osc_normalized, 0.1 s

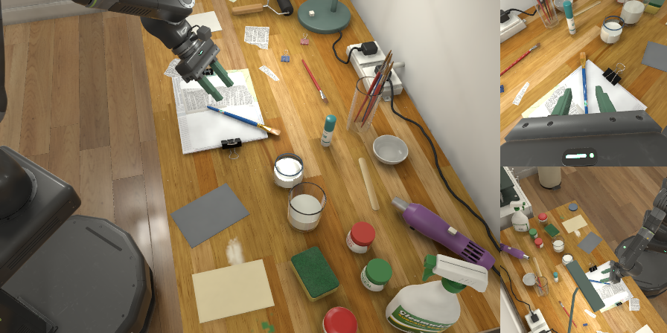R 545 -315 97, 6 -66 -75, -100 -9 0, 45. Camera -77 -783 871, 48 30 -82, 53 -85 0

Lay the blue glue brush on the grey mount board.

[0.002, -0.043, -0.049, 0.000, 0.000, 0.000, 0.29]
